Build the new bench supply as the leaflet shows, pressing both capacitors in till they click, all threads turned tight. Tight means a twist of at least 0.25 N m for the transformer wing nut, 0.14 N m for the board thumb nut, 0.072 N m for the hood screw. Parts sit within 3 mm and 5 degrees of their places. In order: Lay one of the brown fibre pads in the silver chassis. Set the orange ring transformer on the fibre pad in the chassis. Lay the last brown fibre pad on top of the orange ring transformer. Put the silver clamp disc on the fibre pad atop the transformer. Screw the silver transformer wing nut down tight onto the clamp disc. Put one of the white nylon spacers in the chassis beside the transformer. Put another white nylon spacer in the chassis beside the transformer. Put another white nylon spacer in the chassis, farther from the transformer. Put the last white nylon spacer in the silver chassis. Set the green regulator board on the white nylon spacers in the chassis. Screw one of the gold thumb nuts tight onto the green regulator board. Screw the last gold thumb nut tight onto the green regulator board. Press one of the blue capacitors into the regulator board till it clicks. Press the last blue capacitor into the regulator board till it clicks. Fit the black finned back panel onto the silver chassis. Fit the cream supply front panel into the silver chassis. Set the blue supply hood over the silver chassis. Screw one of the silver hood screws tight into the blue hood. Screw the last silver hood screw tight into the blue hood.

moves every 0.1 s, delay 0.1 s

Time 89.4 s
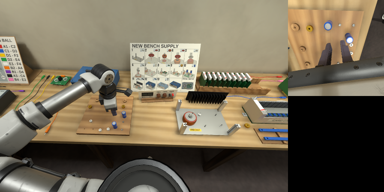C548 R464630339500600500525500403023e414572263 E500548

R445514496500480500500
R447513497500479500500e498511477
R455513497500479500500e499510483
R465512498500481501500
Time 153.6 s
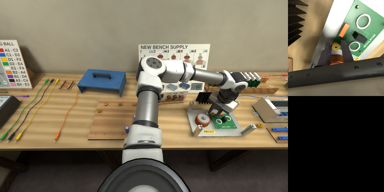C548 R597644345499600501571501430026e509566337 E500548

R500500500500442500500
R500500500500441500500
R500500500500441500500
R500500500500442500500
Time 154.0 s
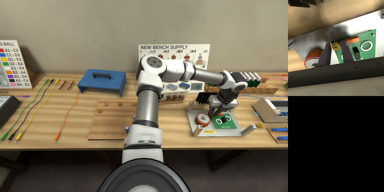C548 R597644345500600500600500503026e509566337 E500548

R500500500500442500500
R500500500500445500500
R500500500500464500500
R500500500500485500500
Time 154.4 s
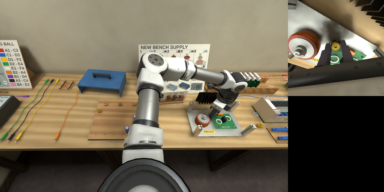C548 R597644345500600501569500572026e509563336 E500548

hold
R500500499500500501474
hold
R500500500500500500500
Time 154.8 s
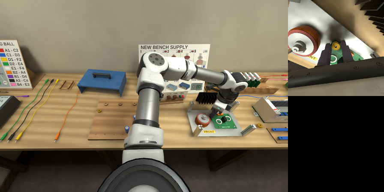C548 R597644345499600501565500576026e510562336 E500548

hold
hold
hold
R500500501500504500500
R500500501500523500500
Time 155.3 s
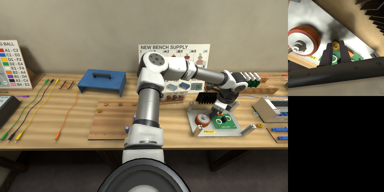C548 R597644345499600501565500576019e510562336 E500548

R500500501500544500500
R500500501500556500500
R500500501500558500500
R500500501500559500500
